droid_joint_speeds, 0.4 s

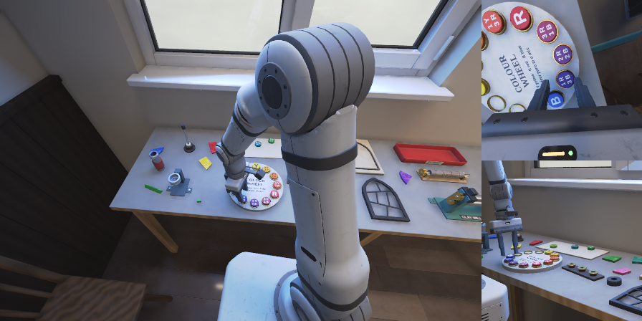R joints -37 23 128 -11 38 149, 372 205 814, -4 -18 -98, -97 22 0, 41. Torso joints 414. Camera 0 161 1442, 64 9 -76, 14 -99 0

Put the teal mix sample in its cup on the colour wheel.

[0.28, 0.09, -0.41, -0.12, 0.13, -1.22, 0.63, 0.000]
